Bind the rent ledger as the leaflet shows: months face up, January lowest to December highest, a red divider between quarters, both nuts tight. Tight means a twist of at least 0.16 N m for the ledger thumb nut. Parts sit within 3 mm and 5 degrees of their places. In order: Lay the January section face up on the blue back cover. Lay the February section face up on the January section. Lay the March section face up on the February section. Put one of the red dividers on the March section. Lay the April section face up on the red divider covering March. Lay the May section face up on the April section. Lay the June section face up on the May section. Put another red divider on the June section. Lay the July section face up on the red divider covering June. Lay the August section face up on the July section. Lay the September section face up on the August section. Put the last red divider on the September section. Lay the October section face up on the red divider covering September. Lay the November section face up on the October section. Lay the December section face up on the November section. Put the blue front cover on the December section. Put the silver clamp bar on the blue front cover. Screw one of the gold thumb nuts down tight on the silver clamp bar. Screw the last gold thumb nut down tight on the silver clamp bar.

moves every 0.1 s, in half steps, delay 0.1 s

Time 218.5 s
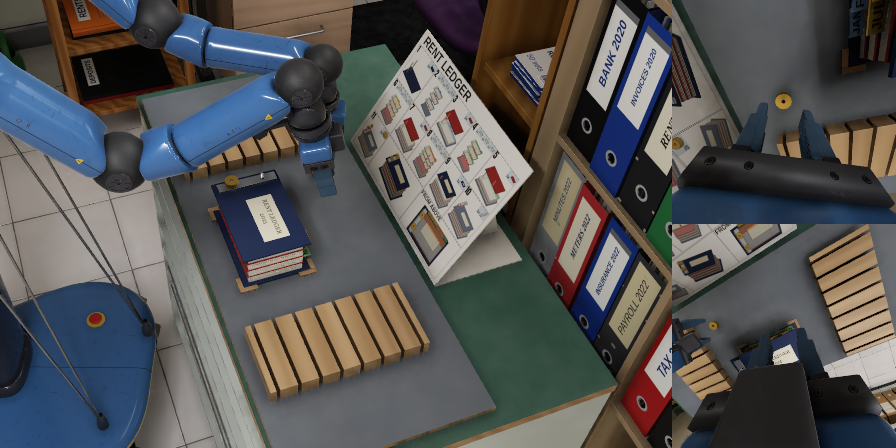C550 R512775504522597504511501401034e428753490 L507815562500600500400500501042e429748576

L498502501
L500512500
L500528500
L500540500500502500500
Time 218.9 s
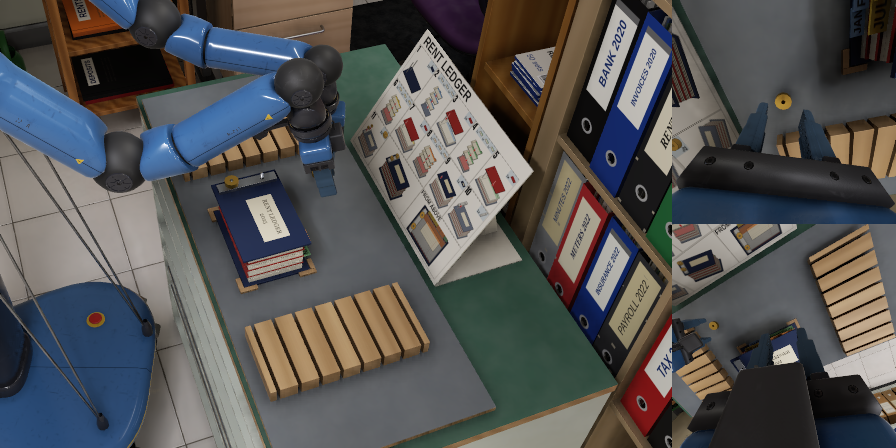C550 R512775504522597504511501401034e428753490 L507818562500600500400500501042e429747576

L500548500
L500544500500502500500
L500534500500502500460
L500518500500500500460
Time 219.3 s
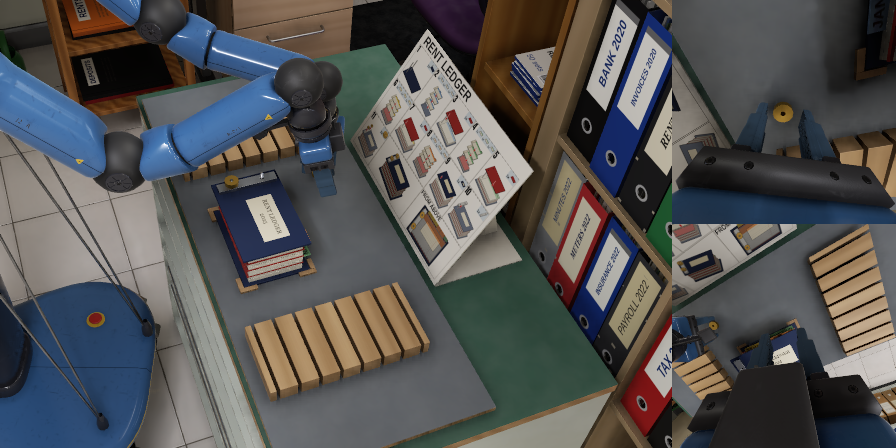C550 R512775504522597504511501401034e428753490 L507827562499600500400499503042e433743575

L500504500500500500460
hold
L497500499500500500464
hold
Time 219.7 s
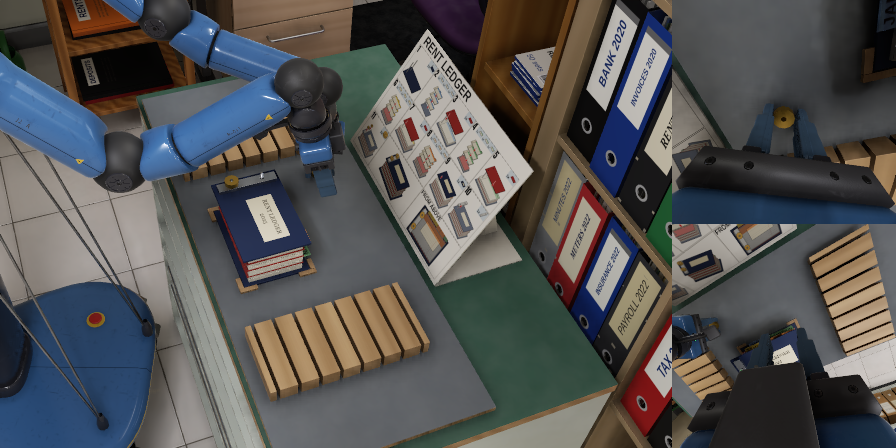C550 R512775504522597504511501401034e428753490 L507828562499600500400499503025e433743575

L499496498
L501476497499498498500
L504452491499492498500
L503432469498476497500
